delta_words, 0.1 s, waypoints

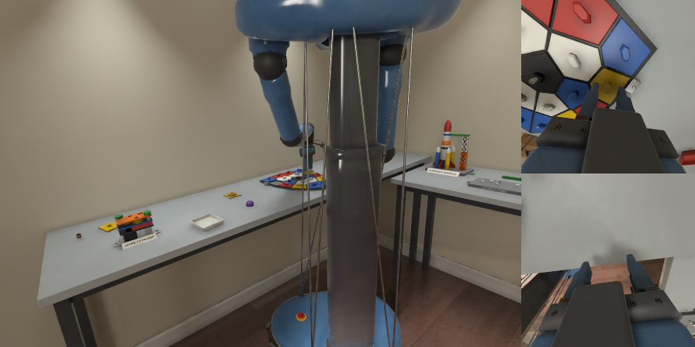R 511 378 1406, 0 100 0, 79 0 62, 66. L 244 402 1528, 0 100 1, 58 -1 81, 34. Base. Camera 445, -2 26 96, 100 8 0

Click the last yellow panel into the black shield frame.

R left 44 near 4 tipaway 0 L left 60 up 24 near 37 cw 1 B501500500
